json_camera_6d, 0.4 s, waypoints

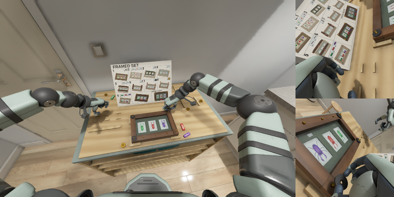R 139 72 650, 0 69 73, -99 12 -11, 12, tips 15 22 91, 15 56 92, 5 37 55, -8 35 49. L -266 72 586, 0 69 73, -58 59 -56, 24, tips 14 -14 91, 14 -64 91, 5 -37 62, -9 -34 55. Base. Head 0 47. Camera 1450, 0 -68 -73
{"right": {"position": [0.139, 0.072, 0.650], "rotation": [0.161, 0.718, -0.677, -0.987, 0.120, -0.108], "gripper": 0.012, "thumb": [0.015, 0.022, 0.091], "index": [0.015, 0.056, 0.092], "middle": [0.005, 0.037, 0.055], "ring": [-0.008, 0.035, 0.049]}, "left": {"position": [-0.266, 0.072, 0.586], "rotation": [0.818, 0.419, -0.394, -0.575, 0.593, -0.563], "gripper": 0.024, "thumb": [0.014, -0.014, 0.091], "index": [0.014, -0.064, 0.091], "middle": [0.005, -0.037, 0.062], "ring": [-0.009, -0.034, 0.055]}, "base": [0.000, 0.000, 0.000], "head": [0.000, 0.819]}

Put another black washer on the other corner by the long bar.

{"right": {"position": [0.140, 0.075, 0.652], "rotation": [0.161, 0.681, -0.714, -0.987, 0.114, -0.114], "gripper": 0.000, "thumb": [0.015, 0.025, 0.089], "index": [0.015, 0.051, 0.090], "middle": [0.005, 0.037, 0.055], "ring": [-0.008, 0.034, 0.050]}, "left": {"position": [-0.266, 0.072, 0.586], "rotation": [0.818, 0.419, -0.394, -0.575, 0.593, -0.563], "gripper": 0.024, "thumb": [0.014, -0.014, 0.091], "index": [0.014, -0.064, 0.091], "middle": [0.005, -0.037, 0.062], "ring": [-0.009, -0.034, 0.055]}, "base": [0.000, 0.000, 0.000], "head": [0.000, 0.819]}
